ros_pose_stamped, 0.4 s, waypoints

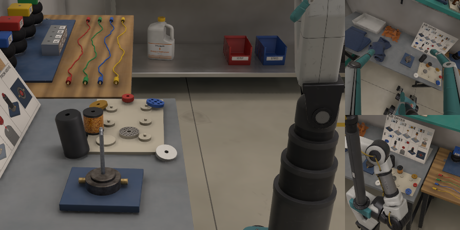R 182 349 432, 65 20 -73, 12 -98 -15, 175, tips 0 -96 200, 83 48 200, -83 48 200. Base. Camera 249 1170 606, 8 -89 -45, -99 -10 2
pose: {position: {x: 0.1820, y: 0.3494, z: 0.4323}, orientation: {x: -0.930, y: -0.031, z: -0.354, w: 0.094}}
gripper: {position: 0.1749}
thumb: {thumb_x: 0.0000, thumb_y: -0.0962, thumb_z: 0.1996}
index: {index_x: 0.0832, index_y: 0.0479, index_z: 0.1996}
middle: {middle_x: -0.0832, middle_y: 0.0480, middle_z: 0.1996}
base: {forward: 0.0000, left: 0.0000, turn_left: 0.000}

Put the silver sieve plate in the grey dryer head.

pose: {position: {x: 0.1944, y: 0.3384, z: 0.4157}, orientation: {x: -0.930, y: -0.031, z: -0.354, w: 0.094}}
gripper: {position: 0.1563}
thumb: {thumb_x: 0.0000, thumb_y: -0.0834, thumb_z: 0.1996}
index: {index_x: 0.0725, index_y: 0.0415, index_z: 0.1997}
middle: {middle_x: -0.0725, middle_y: 0.0415, middle_z: 0.1997}
